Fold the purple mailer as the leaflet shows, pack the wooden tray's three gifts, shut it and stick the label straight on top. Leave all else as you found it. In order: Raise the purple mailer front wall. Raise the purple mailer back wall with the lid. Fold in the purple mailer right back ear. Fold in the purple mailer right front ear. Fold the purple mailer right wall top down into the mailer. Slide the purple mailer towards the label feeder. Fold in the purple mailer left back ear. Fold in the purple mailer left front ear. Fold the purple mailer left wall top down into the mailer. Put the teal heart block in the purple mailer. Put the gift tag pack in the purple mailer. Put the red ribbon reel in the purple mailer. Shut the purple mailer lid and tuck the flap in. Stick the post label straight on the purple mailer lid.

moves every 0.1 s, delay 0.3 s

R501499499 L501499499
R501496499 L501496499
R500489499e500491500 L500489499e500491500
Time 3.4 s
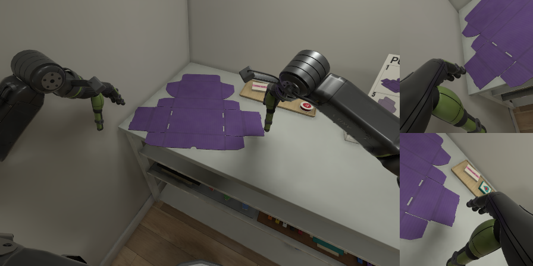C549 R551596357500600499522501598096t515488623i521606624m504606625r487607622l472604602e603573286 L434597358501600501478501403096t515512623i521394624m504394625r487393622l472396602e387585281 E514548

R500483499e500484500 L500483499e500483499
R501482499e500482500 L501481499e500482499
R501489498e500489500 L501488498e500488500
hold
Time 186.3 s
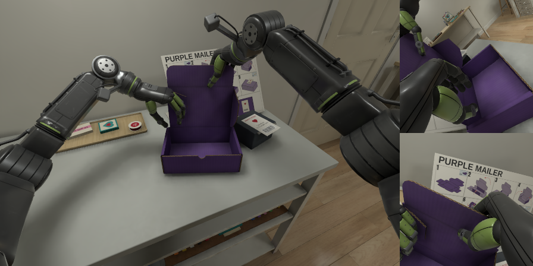C539 R508558388463592508488486598000t516539623i521551626m505550623r488548621l474549609e569545300 L480581371531595501405531497030t515475624i521431626m504430625r487430622l474428609e412573313 E513537

R500507495501500499500 L501493467496484506500
R501506492503500499500 L502495468500481507500
R501504491503500500500 L502496469502479507500
R501503491503500500500 L501496470501479507500
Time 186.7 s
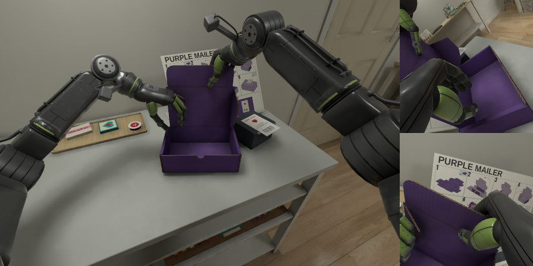C539 R507558387463592509489486598000t516539623i521551626m505550623r489548621l473549609e570545300 L480580364527596499405526485030t515475624i521431626m504430625r487430622l471427609e404571307 E513537

R501502491503500500500 L495494474500478505500l501501500
R501501491503500500500 L489494477498477504500
R501501494502500500500 L485494478497476504500l501501500
R501501497 L485494478496476503500
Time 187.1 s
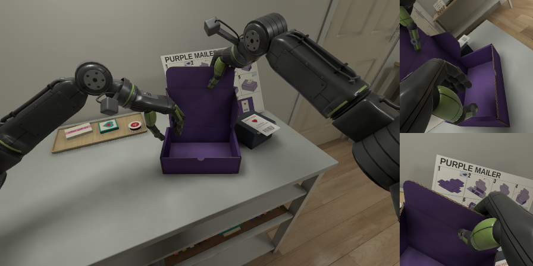C539 R508558384463592514489481597000t516539623i521551626m505550623r489548621l473549609e576548299 L480579351515599507412517456030t515475624i521431626m504430625r487430622l471427609e394567299 E513537

L485494479496477503500
L486494480497478503500
L492496487498486502500
L498498495
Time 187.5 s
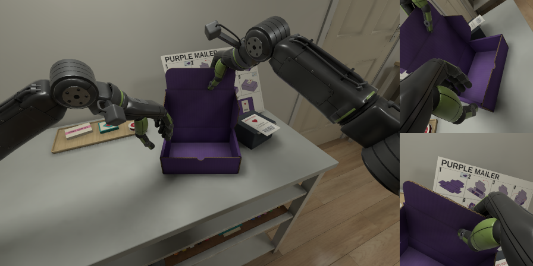C539 R508558383462591516489478597000t516539623i521551626m505550623r489548621l473549609e578548299 L473577341508599507433511427030t515475624i521431626m504430625r487430622l472428609e389563294 E513537

hold
hold
hold
L501498499
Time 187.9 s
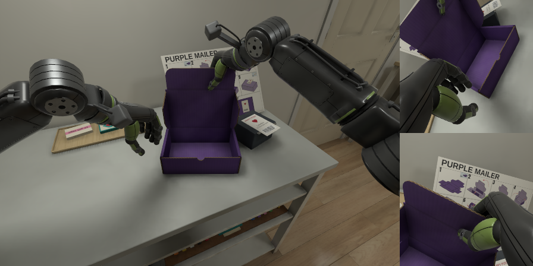C539 R508558383462591516489478597000t516539623i521551626m505550623r489548621l473549609e578548299 L470576337505600506446507416030t515475624i521431626m504430625r487430622l472428609e388561294 E513537

L501498498
L502498498
L501498498
hold
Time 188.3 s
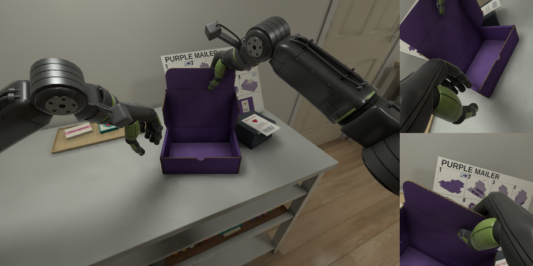C539 R508558383462591516489478597000t516539623i521551626m505550623r489548621l473549609e578548299 L470576337505600506445507416030t515475624i521431626m504430625r487430622l472428609e388561294 E513537

hold
Rt500521492i498483492m500495498r500497498 L487502514499493501500t500506500i500495500m500495500r500495500l500495500
R501502499t500507498i499494498m500498499r500499499 L474504530499486501500t500518500i500483500m500484500r500487500l500483500
Rt500499500i500501500m500501500r500501500l500501500 L469505535499483500500t500528500i500472500m500473500r500478501l500475497
Rt500497499i500504500m500504500r500503500l500503500 L468505535499483500500r500481501
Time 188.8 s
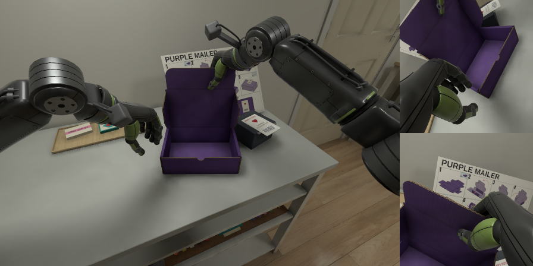C539 R508558383462591516489478597000t516539623i521551626m505550623r489548621l473549609e578548299 L470575338504600506446507416030t515475624i521430626m504430625r487430622l472428609e388561293 E513537

Rt500496500i500505500m500505500r500504500l500505500 L468506535499483501500i500489499m500488499r500485499l500491497e497499497
R501497499500500501500t499483500i501520498m500513500r500519501l499519501 L469505535499483501500l500497499
R501476498t499485501i500518500m500517502r500517501l499522501 L469504534499483501500
R502455495t499490501m499514502 L470504534499483501500
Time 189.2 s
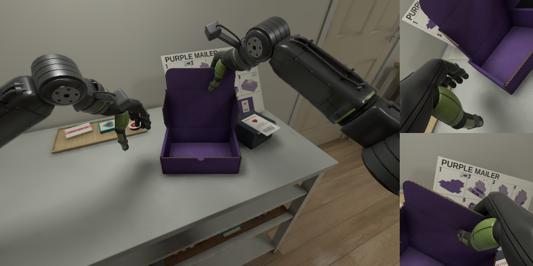C539 R508559383462591516489478597002t516536623i521554626m505553623r488550621l473551609e578549299 L455578353503600504469505405084t515503625i521403626m504404626r487406623l472403606e387562291 E513537

R508452485500499497500m499508501r499508500l500508499e498470495 L469504534499483500500
R516460476500497495500e511474492 L469504534500483500500
R524473466500495493500 L470504535500483501500
R529485459500494491500i500499500l500501500 L470505535499483501500
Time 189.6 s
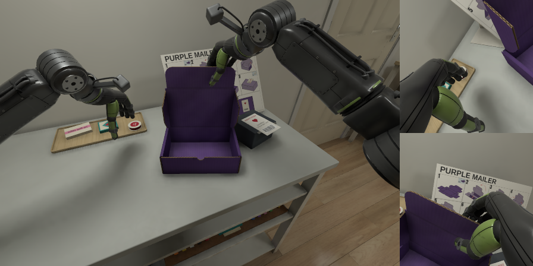C539 R508546381462591516488479597035t515521624i521573626m504570625r488568622l472573610e576540297 L441580369502600502495502400088t515505624i521402626m504402625r487401622l472402606e389562294 E513537

R532491456500493490500 L470505535499483501500
R531492456500493491500 L469505535499483501500
R532499458500494492500 L469505534500483501500
R533508459501494493500 L470508533500484501500
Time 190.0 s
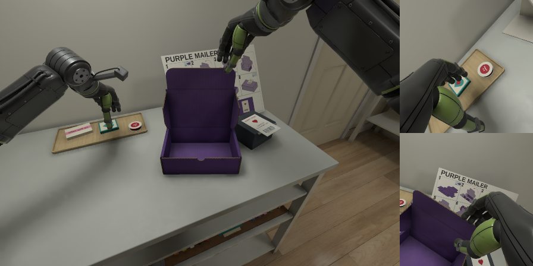C539 R520537366472595514479480596036t515521625i521572626m504572625r487572622l472575609e590536292 L427584384502600500521499402088t515505624i521402626m504402625r487401622l472402606e394562300 E513537

R534519462501494496500e541518475 L479520524500488501500
R535526466502495498500e541522471 L488529515500493501500
R535529467503496499500 L495522507
R534529466503496499500 L499507501501499500500
